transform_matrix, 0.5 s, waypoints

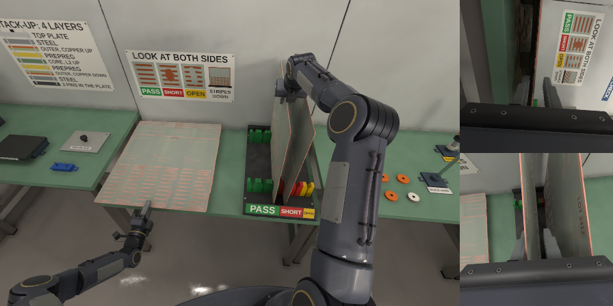R 718 -410 426, 47 -17 -86, -33 -94 0, 24. L 625 205 49, 94 -33 0, 0 0 100, 22. Base. Head -14 47. Camera 52 -19 925, 66 -16 -73, -24 -97 0
right matrix: 0.816 -0.331 0.474 0.718 -0.285 -0.944 -0.169 -0.410 0.503 0.003 -0.864 0.426; gripper: 0.024
left matrix: 0.333 0.002 0.943 0.625 0.943 -0.003 -0.333 0.205 0.002 1.000 -0.002 0.049; gripper: 0.022
base: 0.000 0.000 0.000
head: -0.242 0.819

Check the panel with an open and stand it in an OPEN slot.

right matrix: 0.821 -0.323 0.471 0.692 -0.287 -0.946 -0.148 -0.400 0.494 -0.014 -0.869 0.494
left matrix: 0.333 0.002 0.943 0.678 0.943 -0.002 -0.333 0.187 0.001 1.000 -0.003 0.049; gripper: 0.000
head: -0.241 0.818
